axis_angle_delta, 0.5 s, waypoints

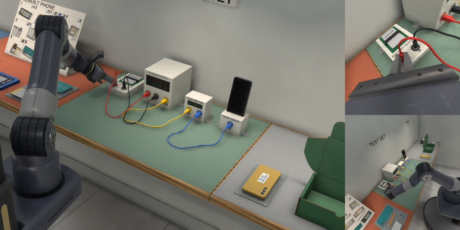R 711 106 52, 63 -51 -59, -63 -77 -1, 11. Base. Camera -783 -755 910, 80 31 -51, 39 -92 7

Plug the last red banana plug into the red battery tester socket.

position: 0.0 0.0 0.2; rotation: 0.44 0.90 0.07 0.3; gripper: 2.5
base: 0.0 0.0 0.0
